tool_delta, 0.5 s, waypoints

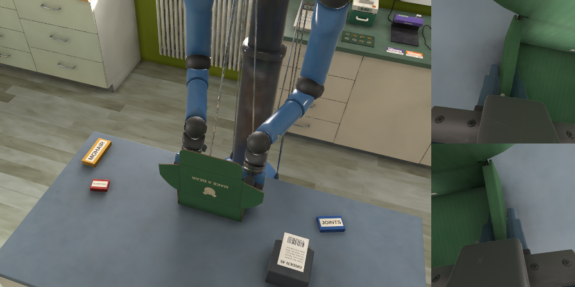R -66 1106 882, -15 88 -45, -95 0 31, 13. L 143 1106 815, -14 88 -46, -95 0 30, 15. Base. Camera 1133, 3 71 71, 100 -4 0

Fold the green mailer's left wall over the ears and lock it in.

R497501512500503500494 L504496500500502501505 B500500499
